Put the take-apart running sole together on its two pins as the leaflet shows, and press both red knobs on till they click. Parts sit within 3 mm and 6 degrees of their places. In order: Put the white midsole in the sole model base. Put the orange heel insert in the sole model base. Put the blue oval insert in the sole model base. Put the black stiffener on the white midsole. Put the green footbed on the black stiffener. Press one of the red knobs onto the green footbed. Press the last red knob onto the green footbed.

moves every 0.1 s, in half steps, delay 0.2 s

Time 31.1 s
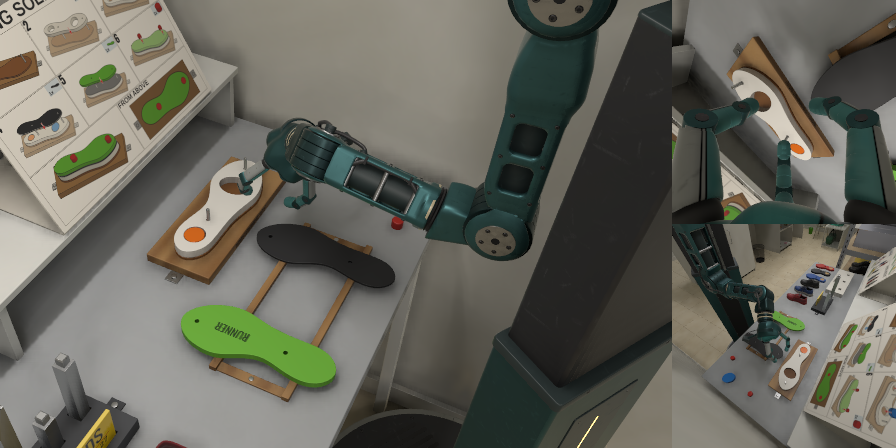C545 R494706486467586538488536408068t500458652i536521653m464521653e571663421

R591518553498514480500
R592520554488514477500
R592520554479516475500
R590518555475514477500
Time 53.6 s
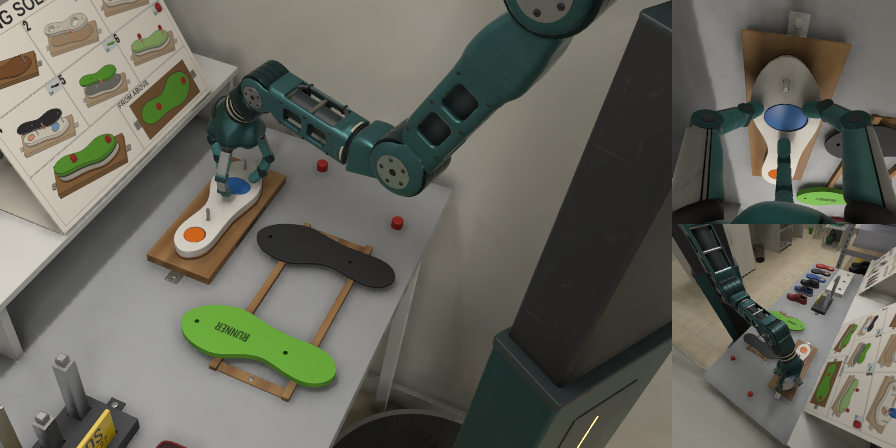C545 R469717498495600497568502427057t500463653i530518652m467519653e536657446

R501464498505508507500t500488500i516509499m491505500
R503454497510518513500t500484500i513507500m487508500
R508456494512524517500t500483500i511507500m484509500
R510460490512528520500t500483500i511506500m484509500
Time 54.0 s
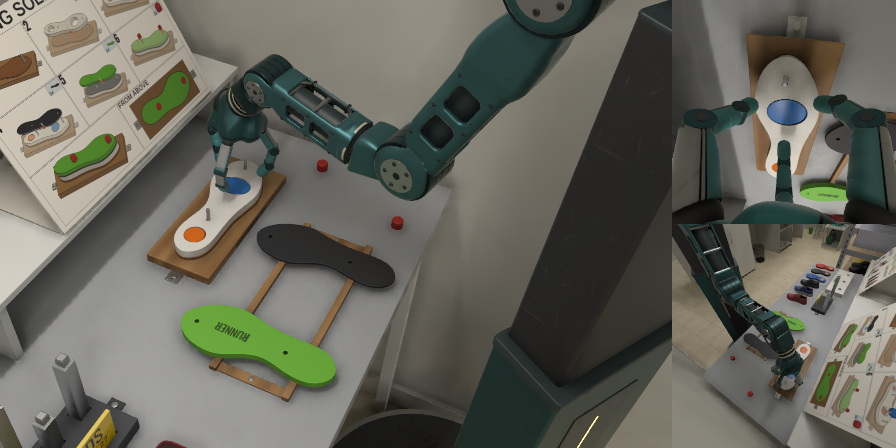C545 R469711498490599502563508422083t500452653i546526652m459524653e538659443

R512462489512530523500t500484500i512507500m485509500
R513466487511530524500
R516470487511528524500
R517474485510528526500
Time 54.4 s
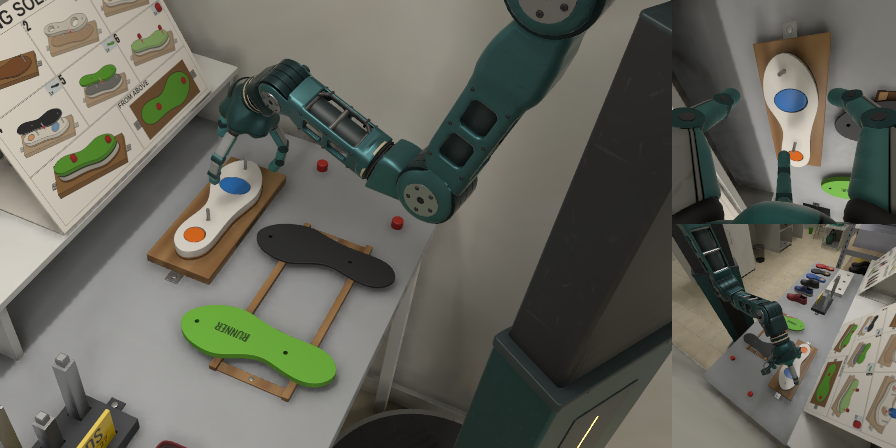C545 R471702496475596514542524412120t500432653i559534653m441534653e547662436

R517478485507526526500
R518482484507526526500
R520484485506526528500
R518488484504526529500
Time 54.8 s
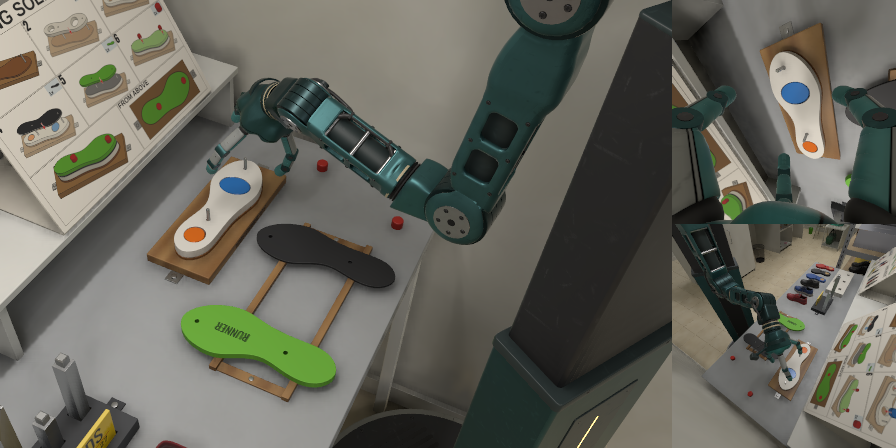C545 R474697493461588527518536408123t500430653i560535653m439535653e556664429

R518492484504526529500
R520494482503524531500
R520496482502522533500
R518498484502522533500
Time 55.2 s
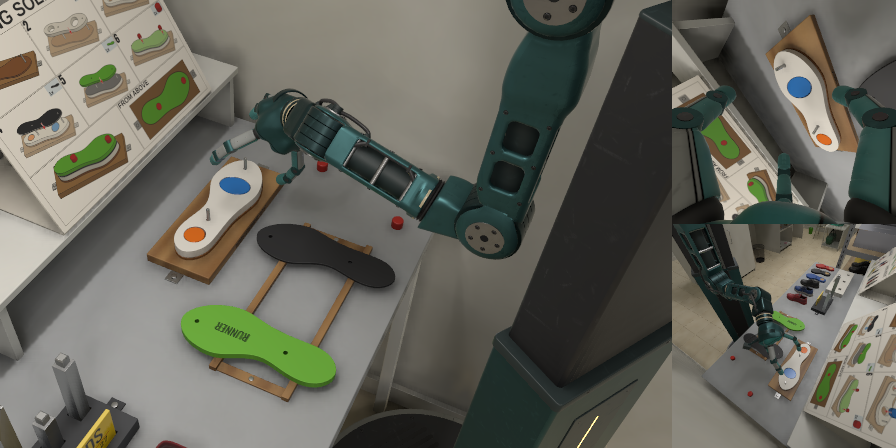C545 R479694490447575539489540409123t500430653i560535653m439535653e566664424

R517498485500520531500
R516500487500516528500
R510502490498514522500
R505502494486520520500
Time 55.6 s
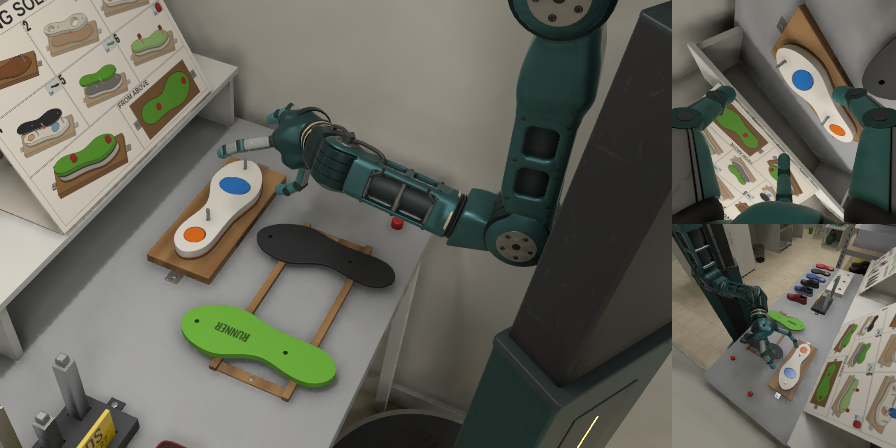C545 R482694487438562548468536412123t500430653i560535653m439535653e574663421

R501500498473528524500
R499500502458540533500
R499500502446552541500
R500500500439558546500
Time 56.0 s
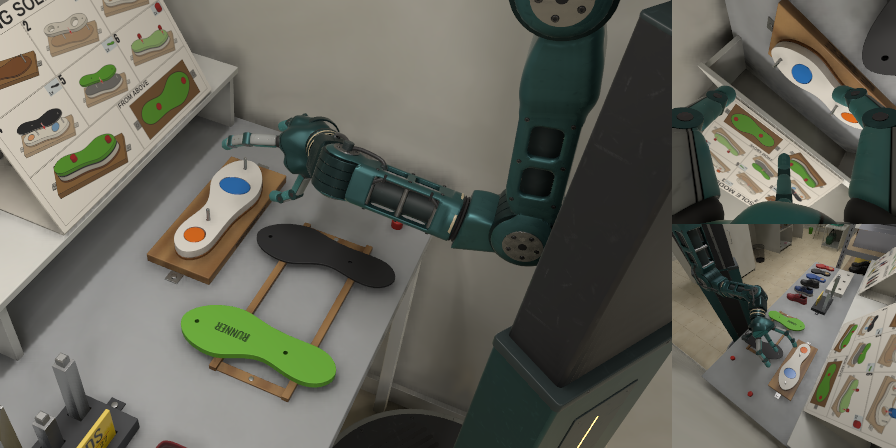C545 R483694487437560549447512416123t500430653i560535653m439535653e572663422

R500500500437558546500
R500500500438558545500
R500498500438558545500
R500500500438558545500
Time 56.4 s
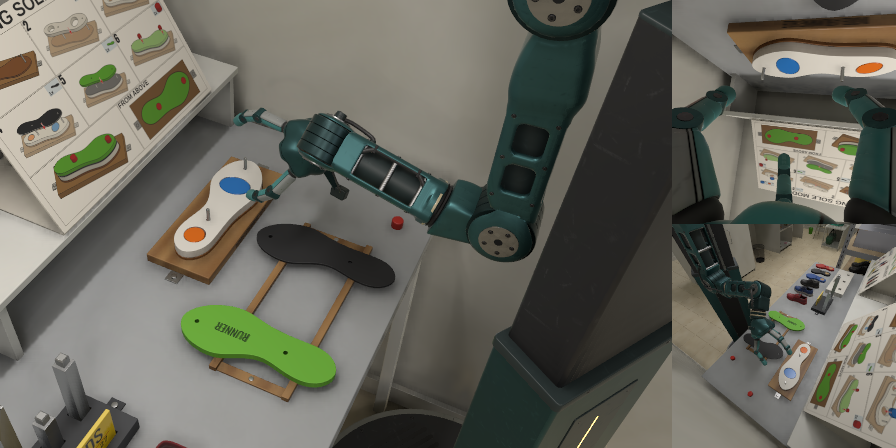C545 R483694487437560549423457453123t500430653i560535653m439535653e565664424

R500500500439556546500
R497500500439558546500
R500500500439558546500
R500500500438556548500
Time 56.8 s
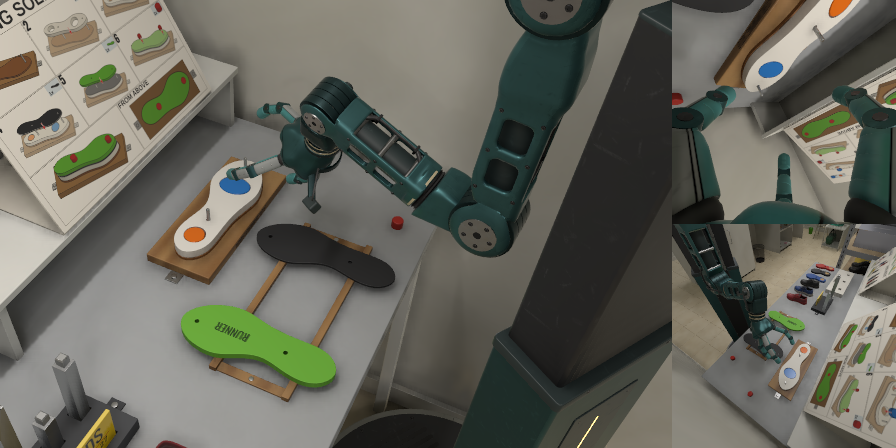C545 R483694487437560550437424513123t500430653i560535653m439535653e561664426

R500500500438556548500
R500500500438558548500
R500500500441556545500
R500500500451544538500
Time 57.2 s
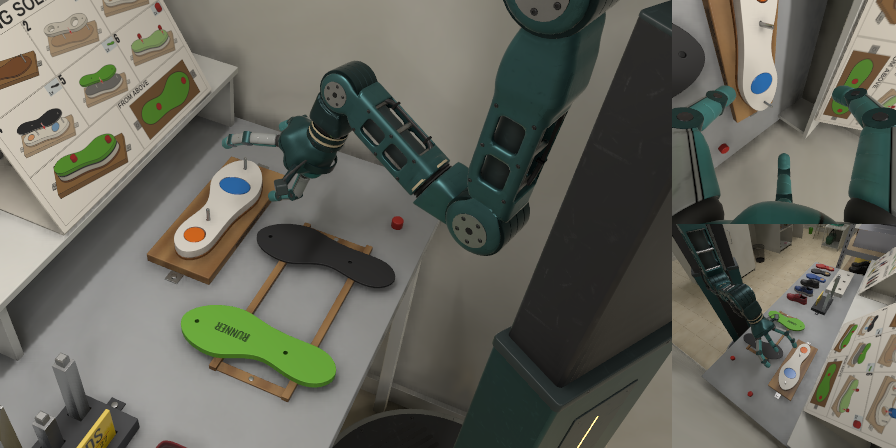C545 R483694487437560549483428567123t500430653i560535653m439535653e561664426

R498500499464532528500
R498500499480518515500
hold
hold
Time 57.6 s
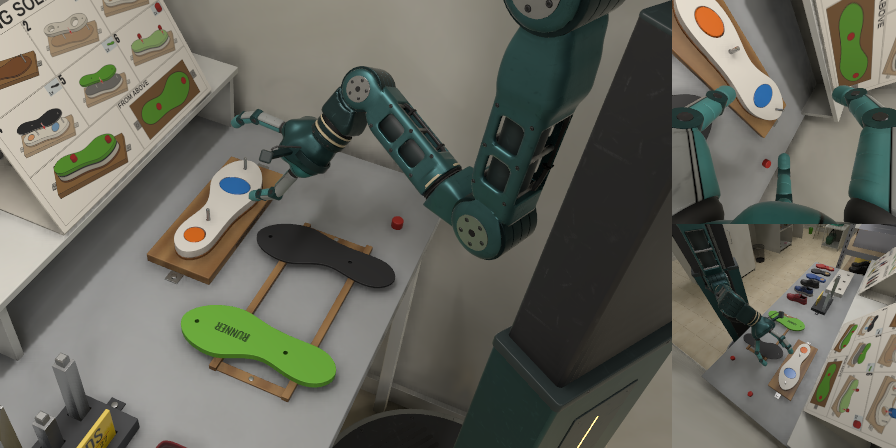C545 R482694487437561549516449584123t500430653i560535653m439535653e563664424

R500498500
R503490500e501490498
R500474500e501474498
R500458500e500460500
R500452500e500456500
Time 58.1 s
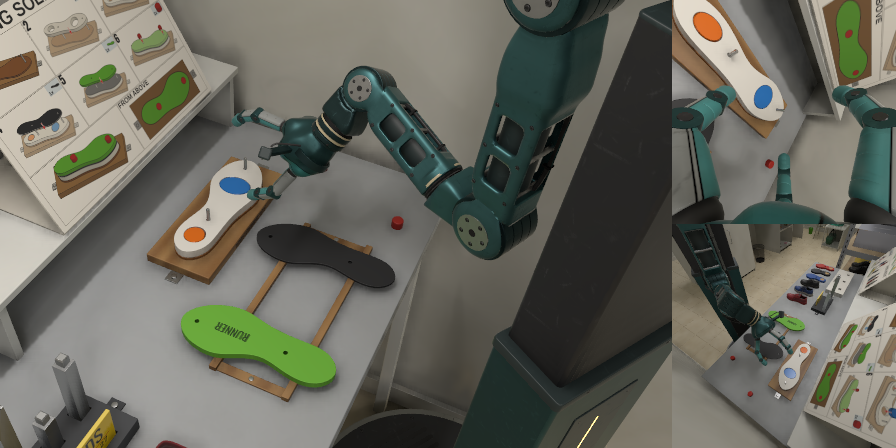C545 R483691487437561549516449584123t500430653i560535653m439535653e563661424

R500452500e500456500
R500458500e500458500
R500472500e501462498
hold
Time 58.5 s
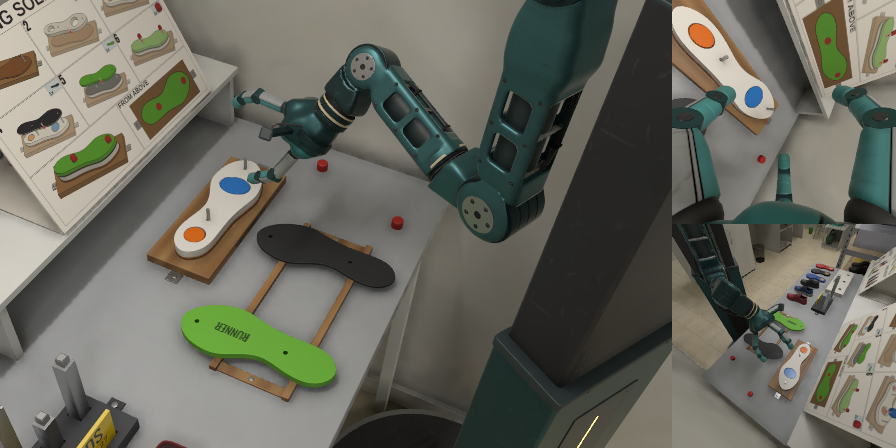C545 R483682487437561549516449584123t500430653i560535653m439535653e563652424

hold
hold
hold
hold
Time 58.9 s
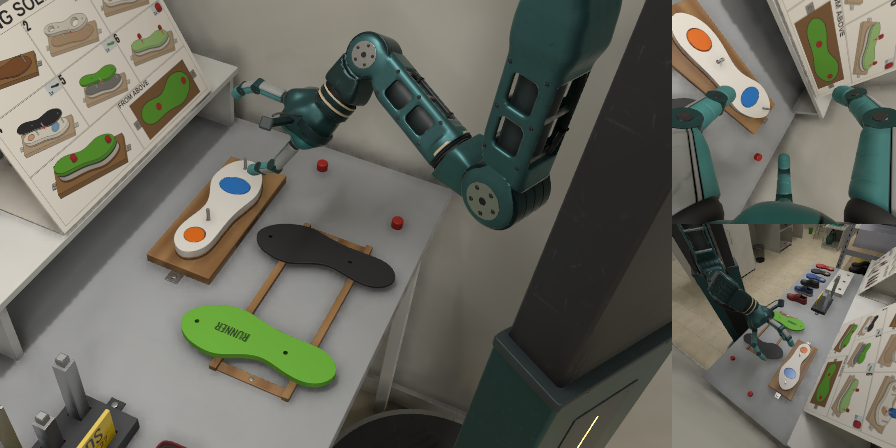C545 R483680486437561549516449584123t500430653i560535653m439535653e563650424

R505512494497500495500t500497500i503502500m497502500
R509528486491498485500
R514546480486498479500
R516556477482498475500
R517560475480496474500
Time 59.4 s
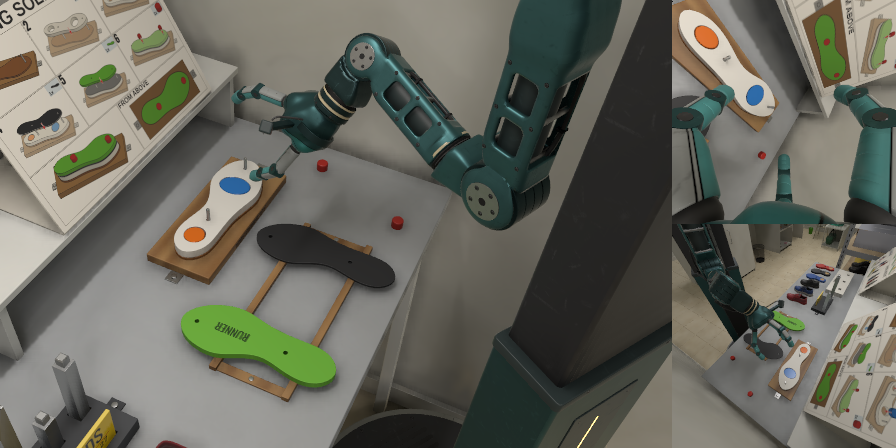C545 R484684485441567546512451587129t500428653i563536653m437536653e562650425

R517560475481496472500
R519562474480496471500
R517562473479496472500
R519560474480496474500
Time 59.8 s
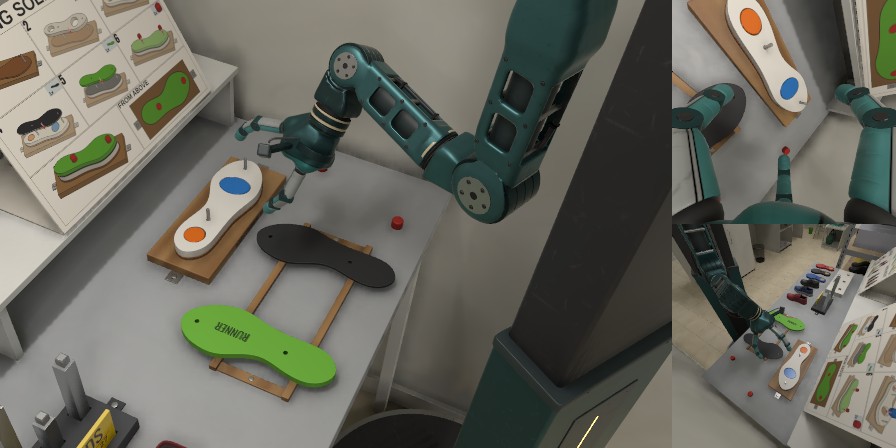C545 R489699478457585532500465593129t500427653i563536653m437537653e559649429

R517558475480496474500
R514548480484498479500
R510536485488498483500
R506518492
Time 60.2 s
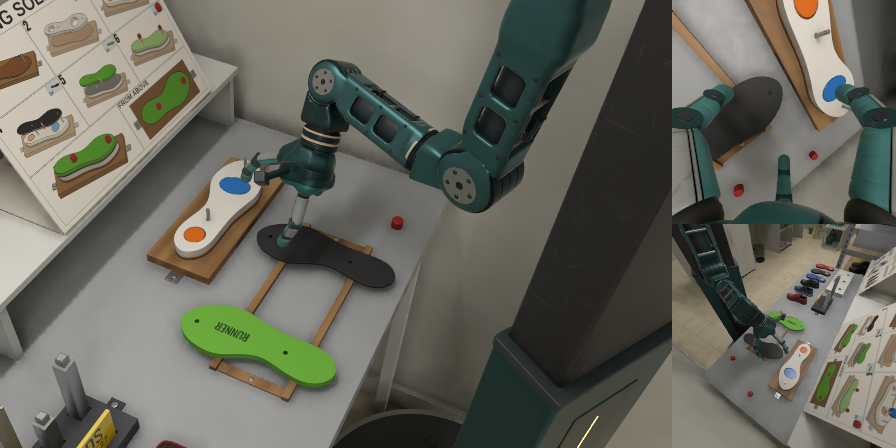C545 R493712472473595519492479597129t500427653i563536653m437537653e554649433

hold
R501500498
hold
R500500500498500499500
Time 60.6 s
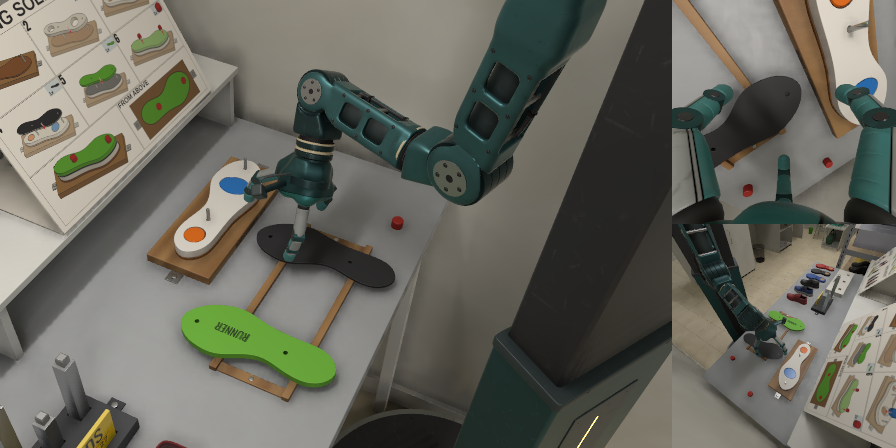C545 R494714471477596516491481598129t500427653i563536653m437537653e553649434

R499506502495500493500
R499512502492500488500
R497508500493500489500
hold
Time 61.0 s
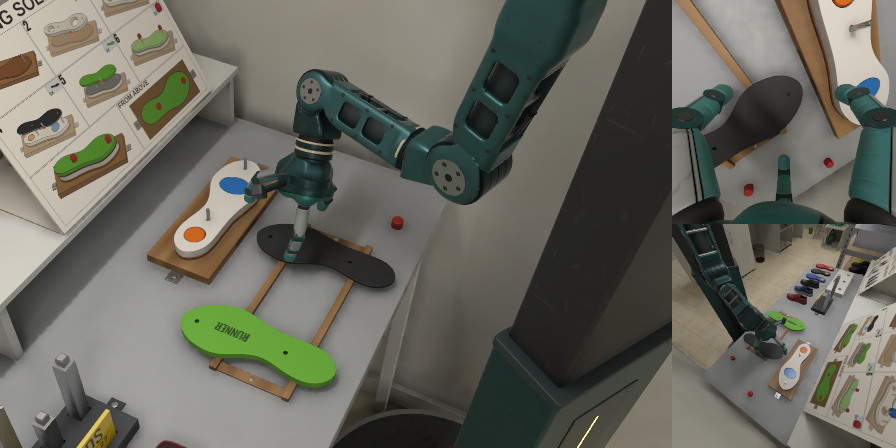C545 R494716471481597513490485598129t500427653i563536653m437537653e550648436

hold
R503500500
R503502500498500499500t500504500i498499500m501499500
R500512500490500490500t500506500i496498500m503498500
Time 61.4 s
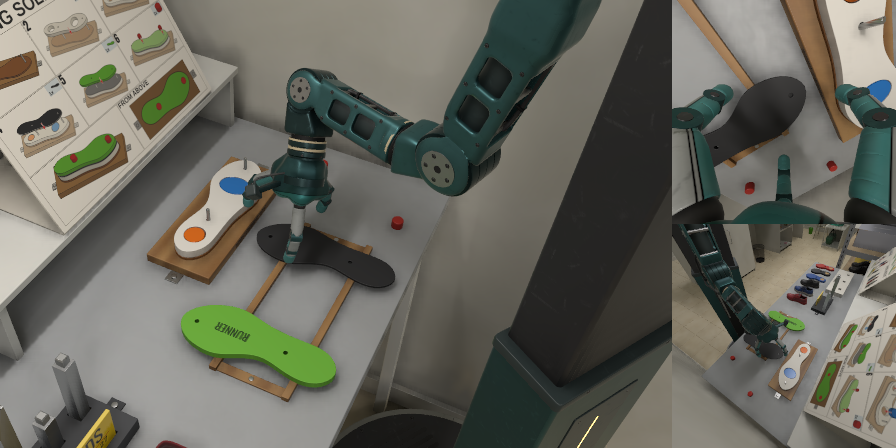C545 R493716471483598512490486599129t500427653i563536653m437537653e549648437

R496524502485500480500
R496532502485500477500i496498500m503498500
R499536502486500479500i496498500m503498500
R500534500492500488500i496498500m503498500
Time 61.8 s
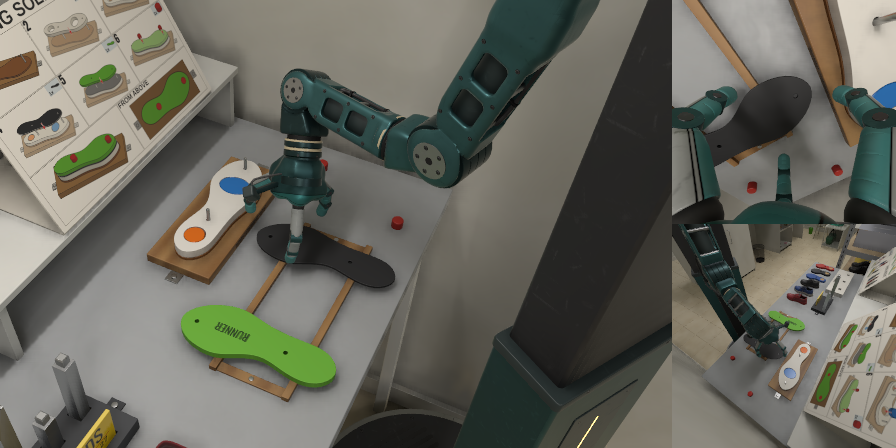C545 R494720471492600505489495599121t500433653i560535653m439535653e542645444

R500528500t500502500i496498500m503498500
R501516498i496498500m503498500
Rt500503500i496498500m503498500
Rt500503500i496498500m503498500
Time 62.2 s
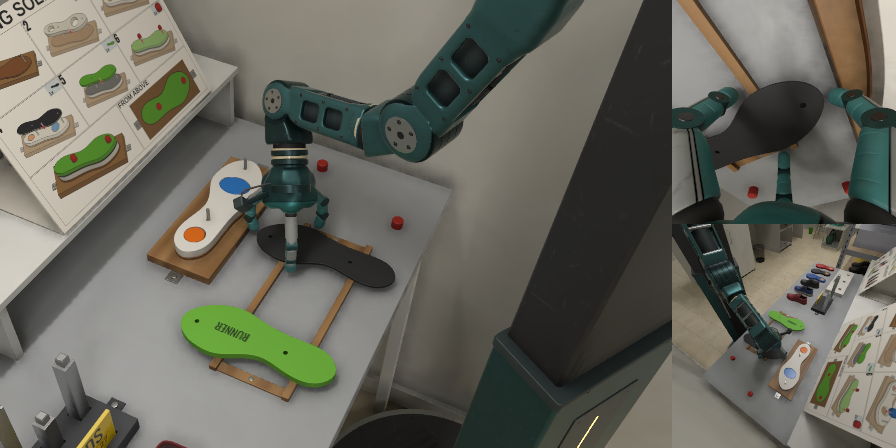C545 R494727471500600499489501599114t500434653i555532653m443533653e537643448

Rt500503500i496498500m499500500
Rt500503500i496498500
Rt500503500i496498500
Rt500503500i496498500
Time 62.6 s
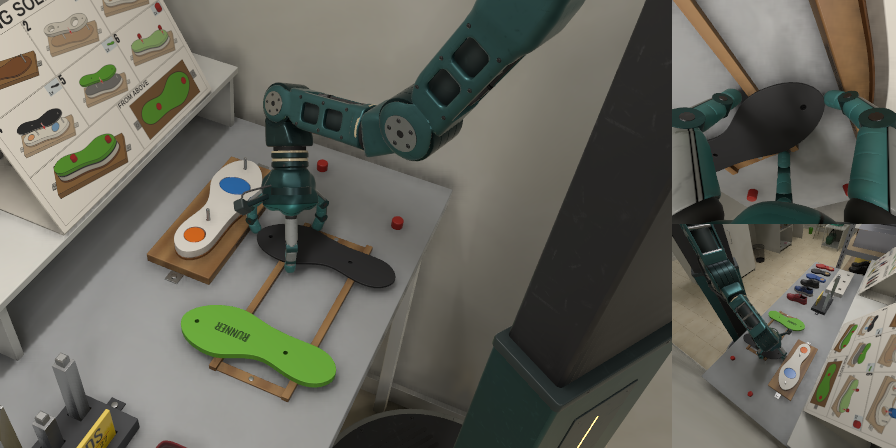C545 R494727471500600500489500599106t500438653i550529652m444532653e537643448

Rt500503500i499500500
Ri496498500m504497500
Rt500507500i489494499m512493500
Rt500512500i482490498m519489500
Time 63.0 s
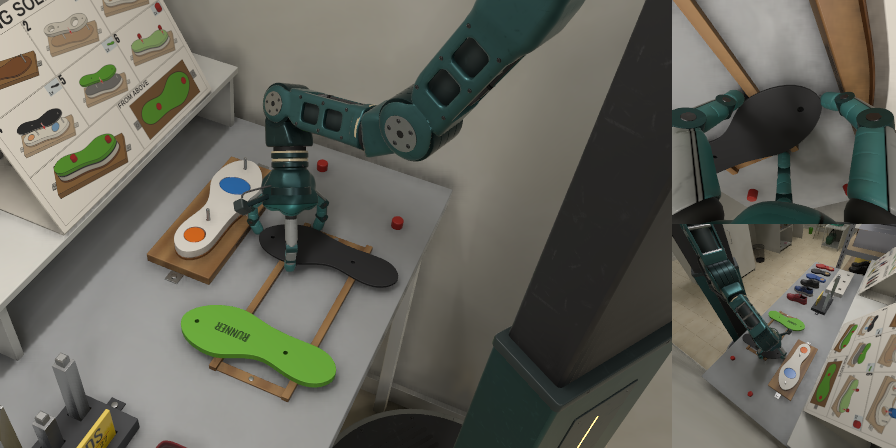C545 R494727471500600500489500599104t500440653i548528652m444533653e537643448

Ri486492498m515491500
R500498500t500512499i487492498m515491500
R500484500t500513499i487492498m515491500
R500470500500502500500i487492498m515491500
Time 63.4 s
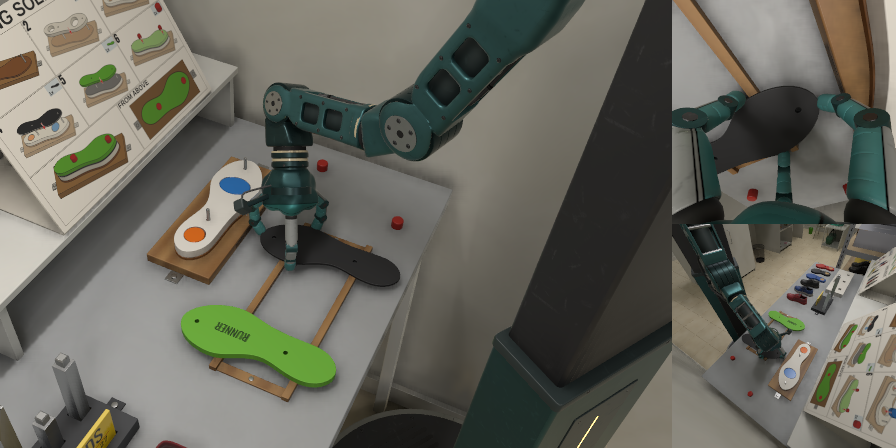C545 R494727471500600500489500599097t500442653i544526652m447531653e537643448

R500464500500512500500i487492498m515490500
R500466500498524499500
R500468503498532499500
R498470506500536500500
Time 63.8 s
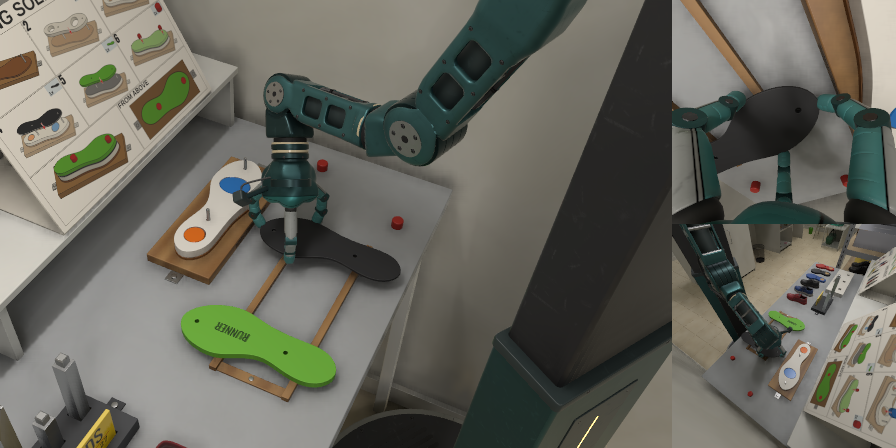C545 R494720471500600500495500600097t500442653i544525652m447531653e540644446

R497472507500538500500i487491498m515490499
R494474511500538500500i487491498m515490499
R493476512500536500500i487491498m515490499
R490476515500536500500i487491498m514489500
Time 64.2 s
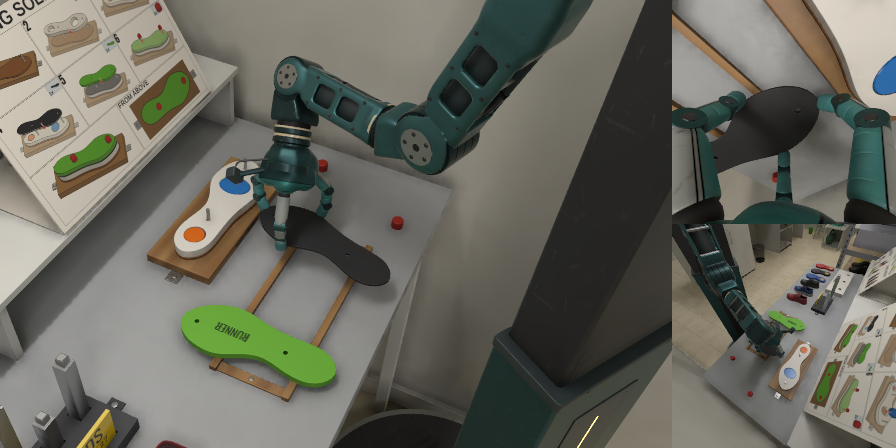C545 R493714472500600499522501598097t500442653i544525652m447530653e543646444

R489480520500536500500i488491498m514489500
R488484521500536500500i488491498m514489500
R488486524500538500500i488491498m514489499
R487488526500538500500i488490498m514489499
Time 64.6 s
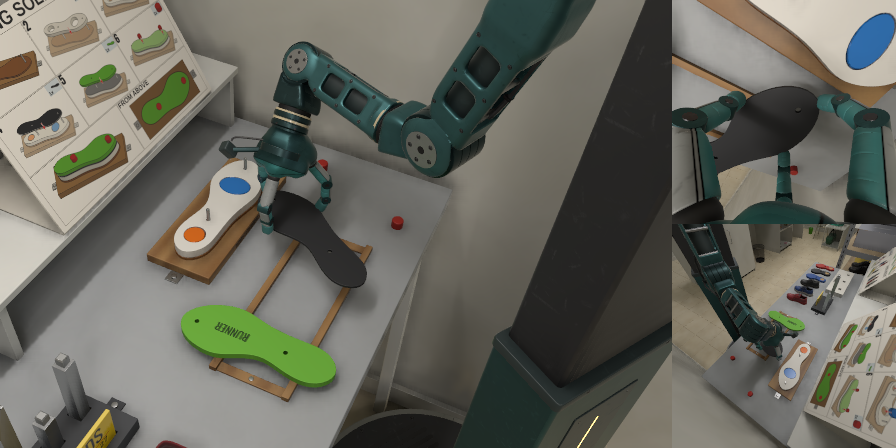C545 R491710476500600499547501588097t500442653i544525652m447531653e545646444

R485490524500536500500i488490498m514489499
R485494524500536500500i488490499m514489500
R486496527500536500500i488490498m514488500
R486498527500536500500i488490498m514488500
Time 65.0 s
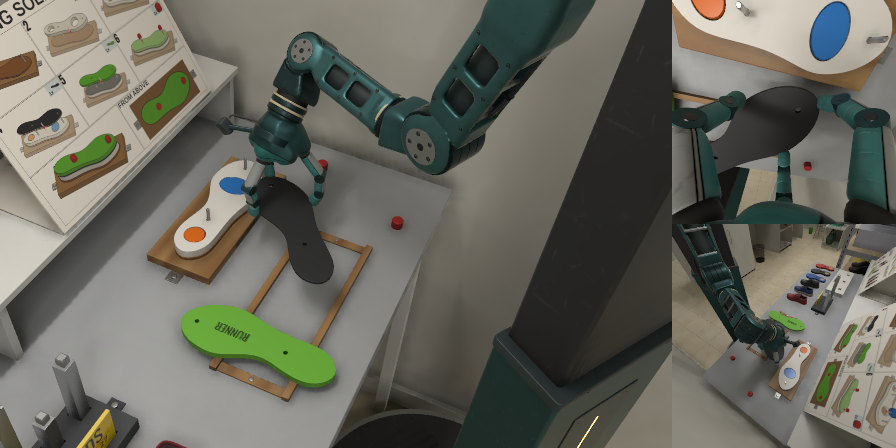C545 R488707482500600499572501569097t500442653i544525652m447530653e544645445

R487498526502536501500i488490498m514488500
R487500526503536500500i488490498m514488499
R487500526500536500500i488490498m513488499
R485500524500538500500i488489498m513488499
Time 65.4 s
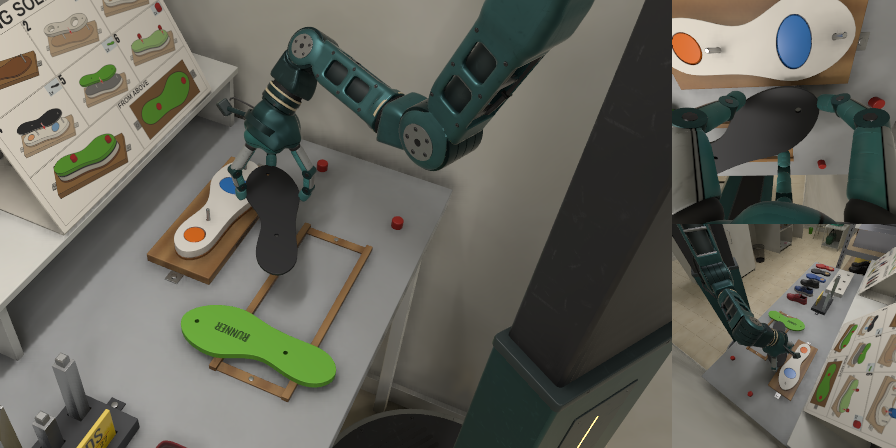C545 R485707487500600499587501550097t500442653i544525652m447530653e544645446

R486500527500538500500i488489498m513487500
R485498524500534500500i489489498m513487500
R488498521502528501500i489489498m513487500
R491500514502522501500i489489498m513487499
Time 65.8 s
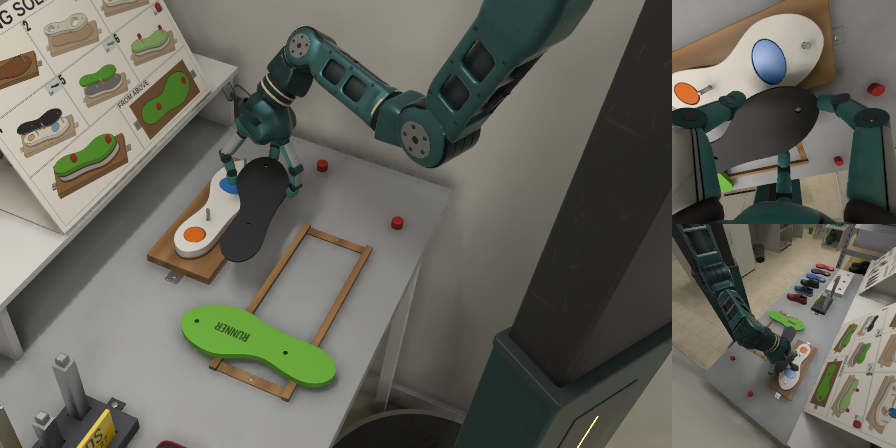C545 R482707492500600499597500524097t500442653i544525652m447530653e542644448

R497500507500512500500i489489498m513487499
R497500503500504500500i489489498m513487499
R500500500i489489498m513487500
Ri489489498m512487500
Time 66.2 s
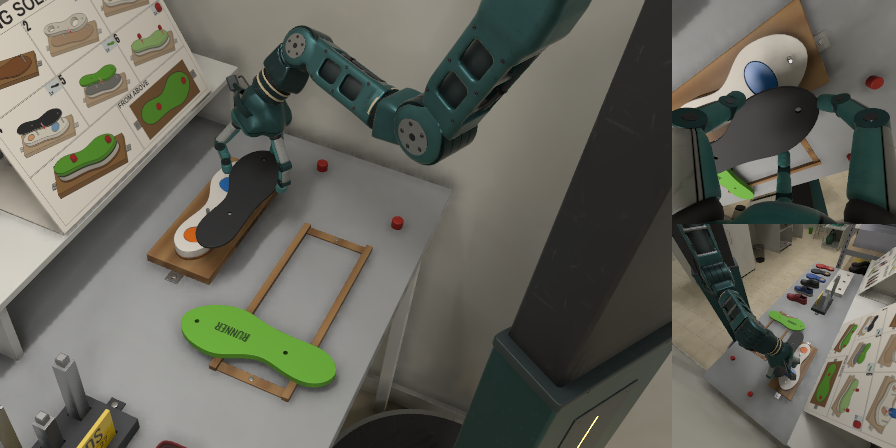C545 R481707495500600499599500511097t500442653i544525652m447530653e542644448

R499500502i489489498m512487500
R485504516500502500500i489489498m512487500
R469510529500504500500t500513499i490489498m512487499
R457516537499504502500i490489498m512487499
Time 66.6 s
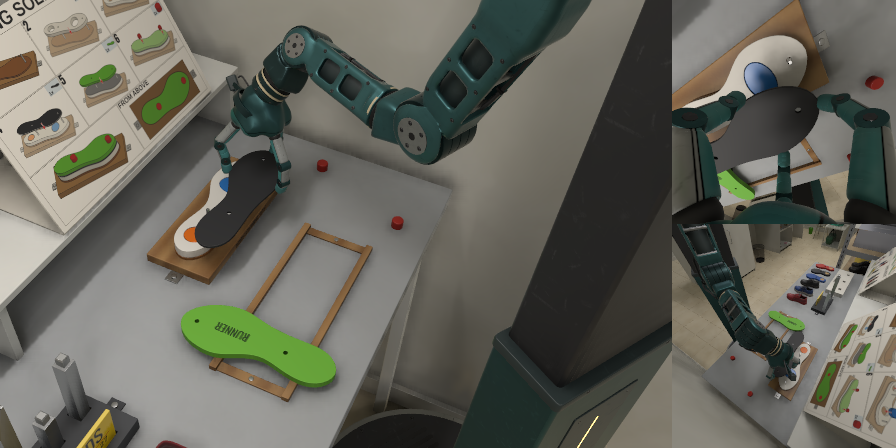C545 R480707496500600500599500510097t500442653i544525652m447531653e541644449

R457520537499504502500i490489499m512486500
R474520525i490489498m512486500
R492518509i490489498m512486500
R500516500i490489498m512486500
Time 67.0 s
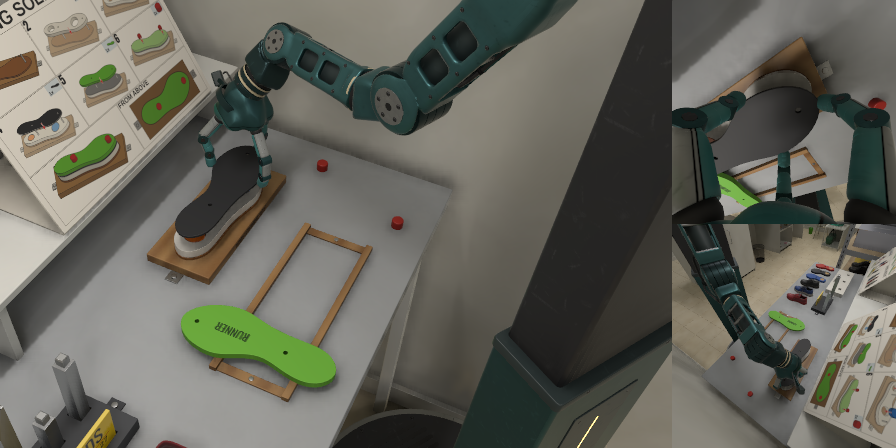C545 R472712504500600499600500508097t500442653i544526652m447531653e533638458

R501512498i490489499m512486500
R501508498i490489499m512486500
Rt500514499i490489499m512486500
Ri490489499m512486500
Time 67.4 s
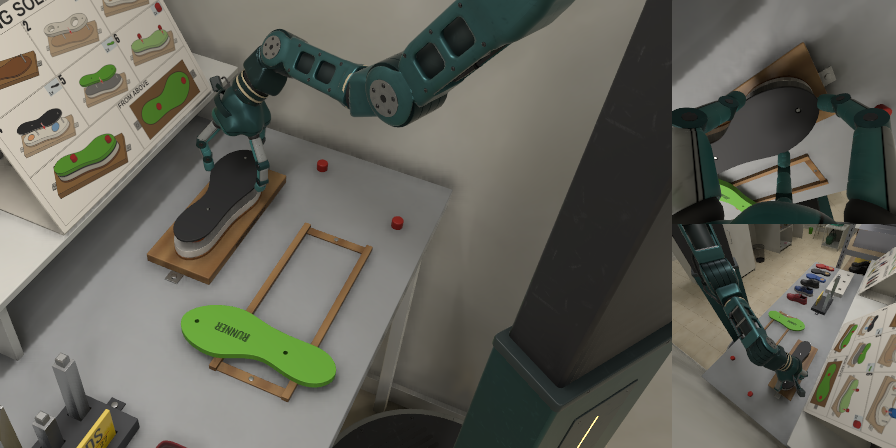C545 R472714503499600499600501508097t500442653i544526652m447531653e532637459

Ri490488498m512486500
R501502498t500510500i492492499m509491500
R500510500t500503500i497497500m503496500
R500520500t500499500i501500500m499500500
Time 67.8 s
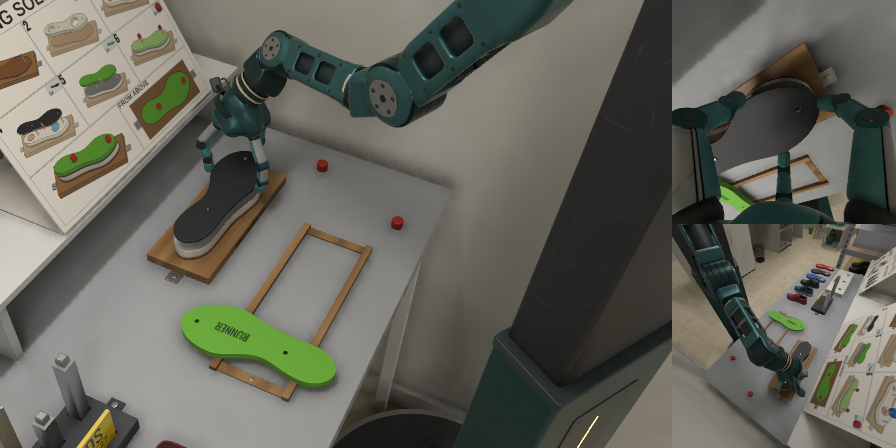C545 R472715503499600499600501508097t500442653i544526652m447531653e532637458

R500520500t500499500i501501500m499501500
R500514500t500499500i502501500m498501500
R500508500t500498500i502501500m498501500
Rt500495500i506503500m495503500
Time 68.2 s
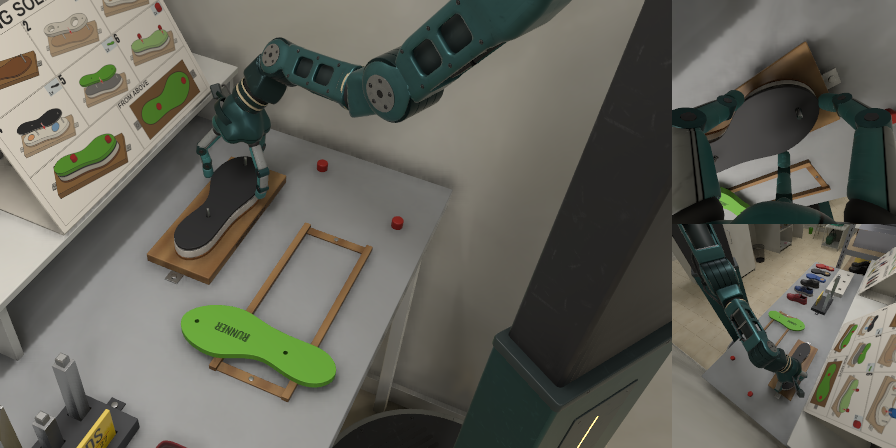C545 R472719503499600499600501508102t500440653i546527652m445532653e531636460

Rt500492500i512507500m492504500
Rm495503500
Rm499501500
Rm502499500
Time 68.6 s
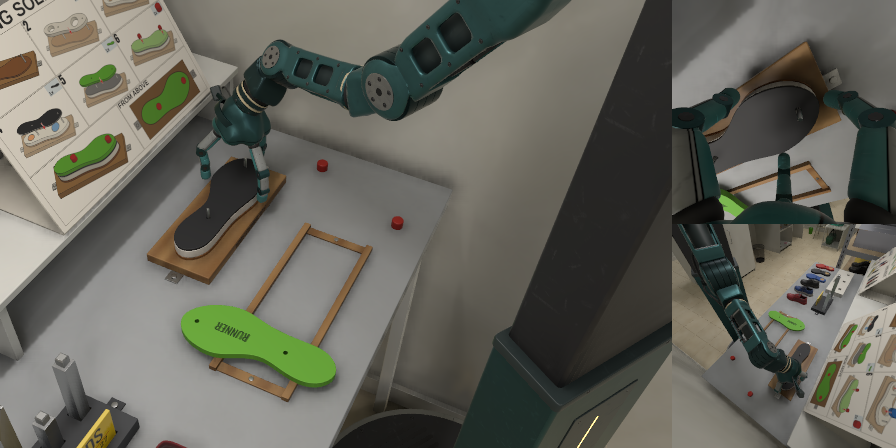C545 R472719503499600499600501508120t500432653i557533653m438536653e530636460

R500496500i502501500
R501476498503498503500t500498500i503502500m500500499
R502458494505492507500m499500500
R503452484511486514500
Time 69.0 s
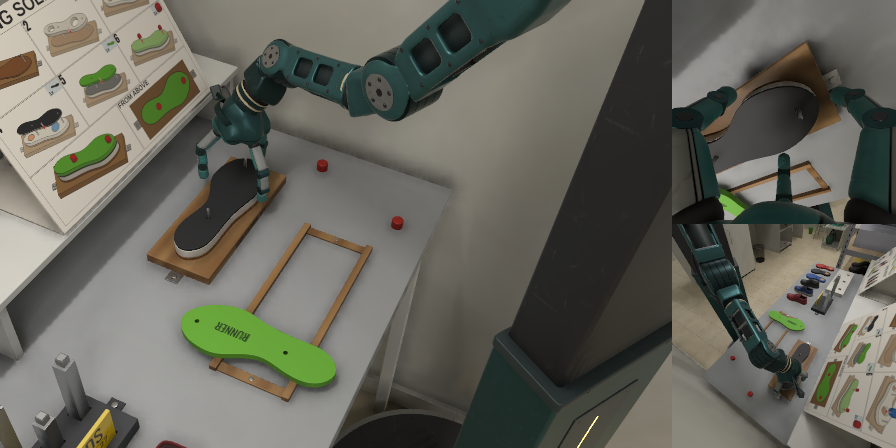C545 R471717503498600500600502508121t500431653i559534653m440535653e532637459

R501454473518482520500
R502460463522480523500
R502466460524480525500
R502474460524480525500
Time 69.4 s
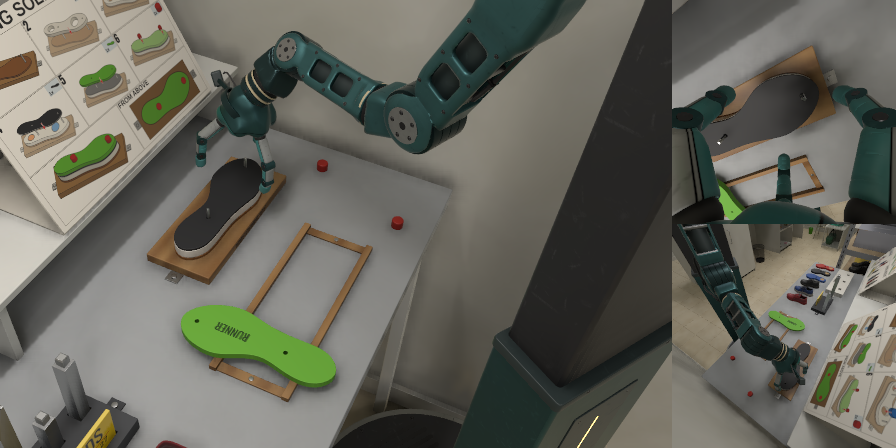C545 R472706498482598513596515523124t500430653i561535653m439535653e542644448

R500478462524482525500
R502482463523482526500
R502484463523482526500
R502486463524482525500
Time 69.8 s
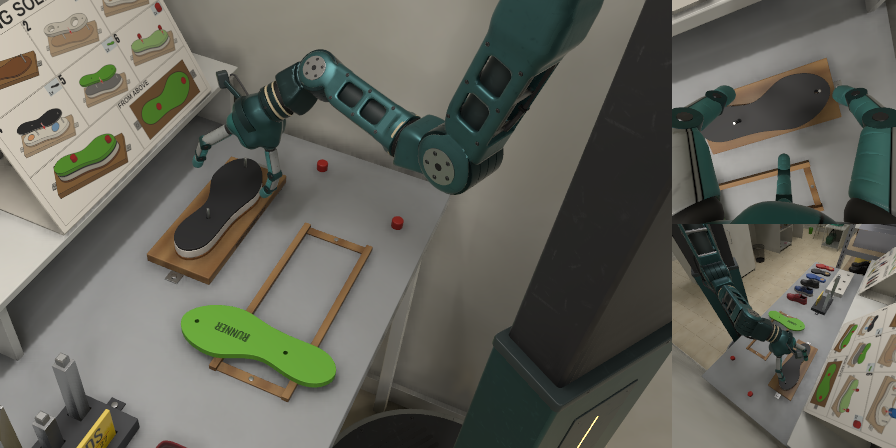C545 R471702491465590524589525538124t500430653i561535653m439535653e553649435

R502488460524482525500
R501490457524482525500
R500490456524480525500
R501494452522478523500
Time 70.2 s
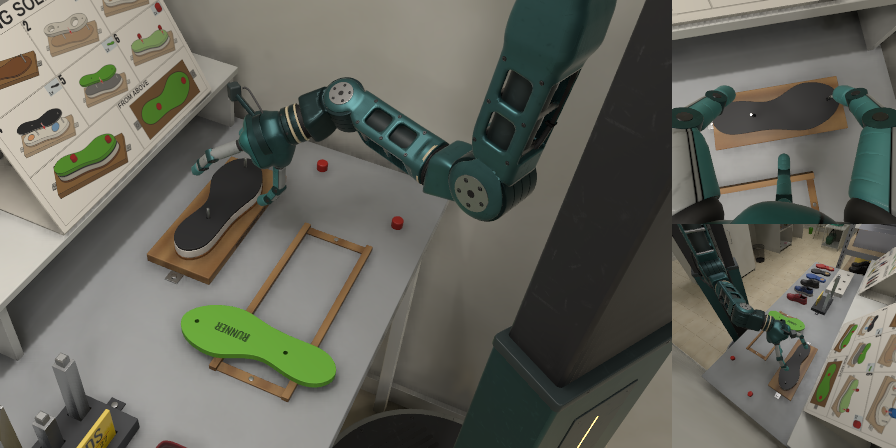C545 R471698482445577534578532554124t500430653i561535653m439535653e562650426

R502496447522478520500
R501498439523474516500
R499500432522470510500
R500506428516468500500
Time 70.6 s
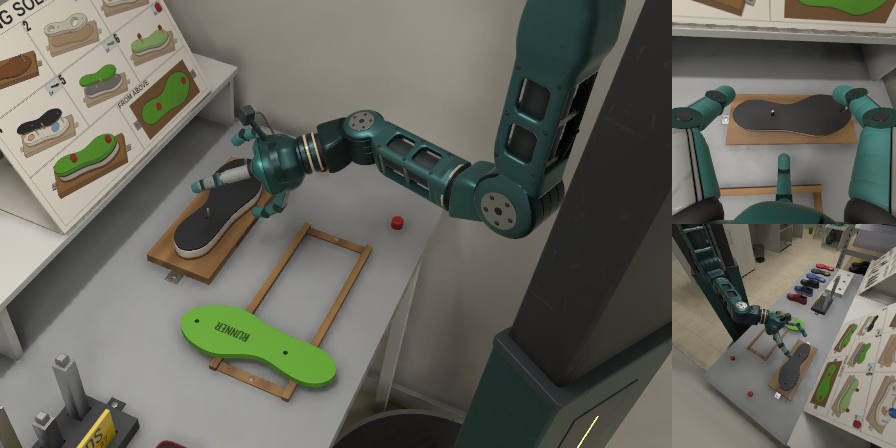C545 R471697469428560534560530574124t500430653i561535653m439535653e568649419

R498510426510468488500
R495510434505470478500
R495512442501472473500
R498514452500476469500
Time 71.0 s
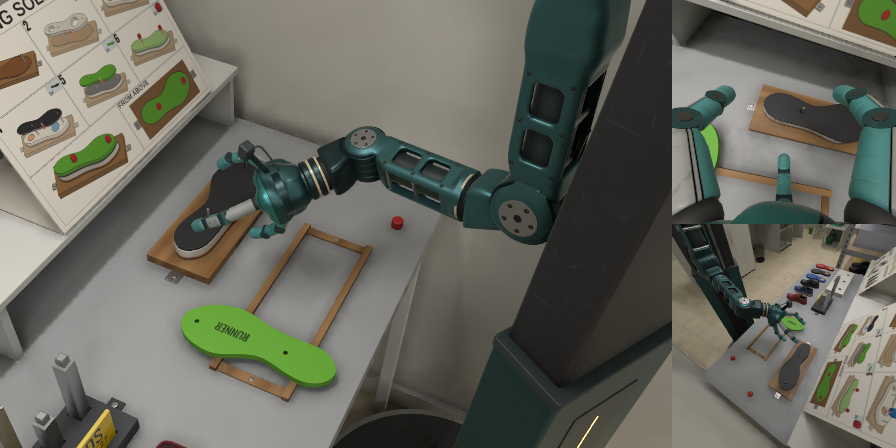C545 R470699454428566522545519587124t500430653i561535653m439535653e571649418

R497514456498478467500
R497514459498480467500
R496514461498480467500
R496516463498480465500
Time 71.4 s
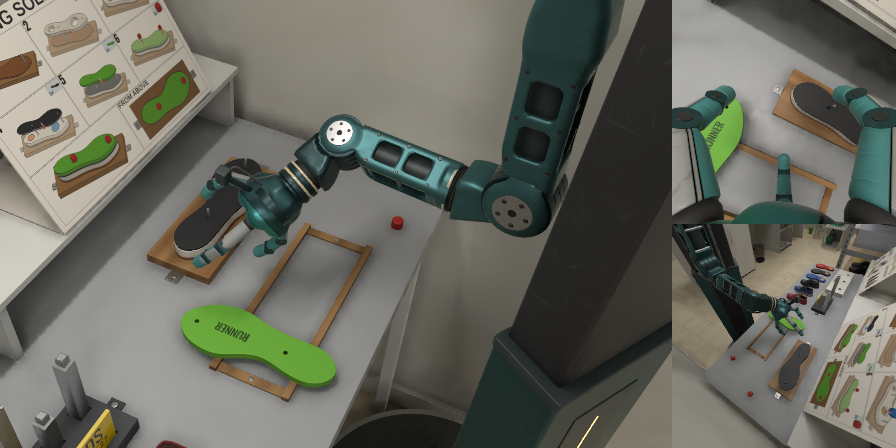C545 R470702445441580512535511593124t500430653i561535653m439535653e567649422

R496518463498482465500
R495518465499482466500
R495518465499482466500
R496518463498480465500
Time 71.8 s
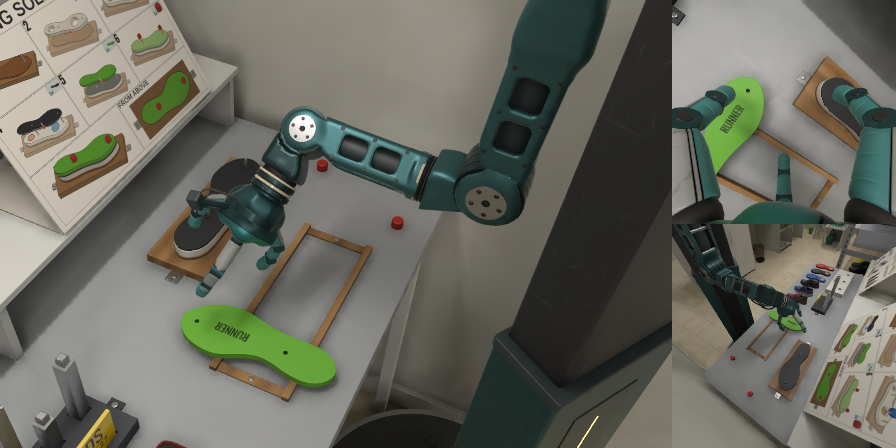C545 R469707436465593504522504597124t500430653i561535653m439535653e557649427

R496518463498480465500
R495518462498480467500
R496518461500480469500
R498514465500482474500
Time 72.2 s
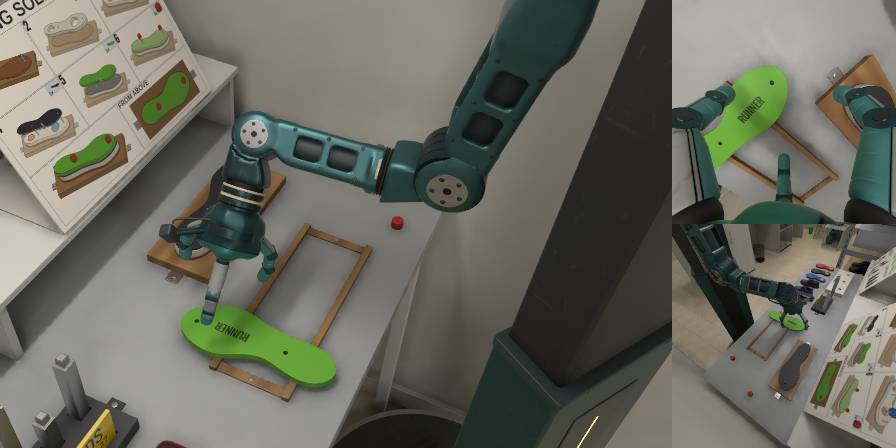C545 R469710429486599500510501599124t500430653i561535653m439535653e543647430

R497510472501486483500
R498506483499492492500
hold
hold
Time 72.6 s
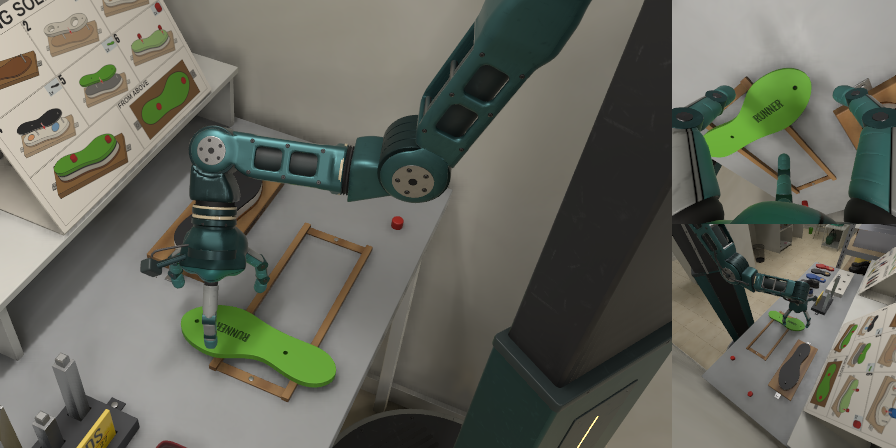C545 R469713422500600500500500600124t500430653i561535653m439535653e533645430

hold
R501518498t500506500i496498500m504498500
R501536498
R500544500i496498500m504498500
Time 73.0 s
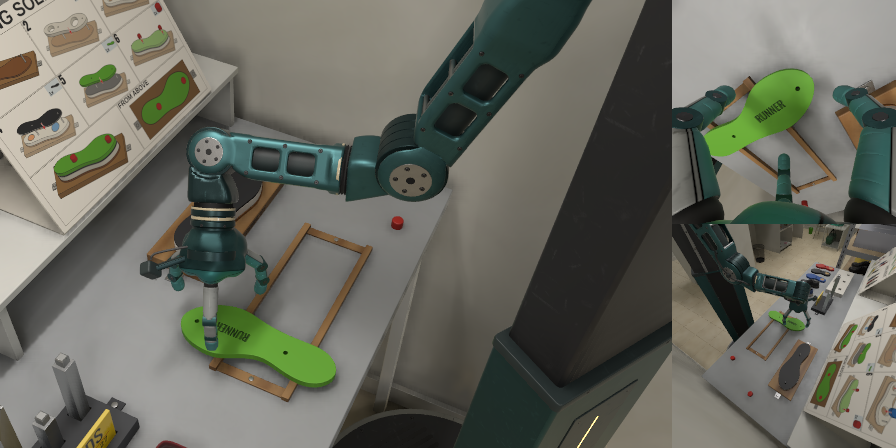C545 R469714422500600499500501600122t500431653i560535653m440535653e533644430

R500544500i496498500m504498500
R500536500i496498500m504498500
R500524500t500501500i496498500m504498500
R502512501t500502500i496498500m504498500
